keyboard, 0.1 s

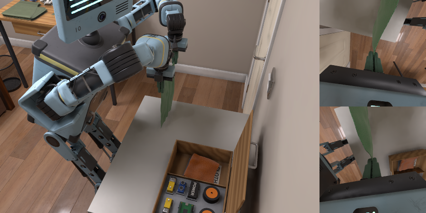R -8 832 987, 0 100 0, 96 0 -28, 2. L 59 835 1207, 0 100 -1, -96 1 29, 2. Base. Camera 1096, -1 69 73, 100 2 0

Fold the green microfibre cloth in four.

R> s1 x2 L> x1
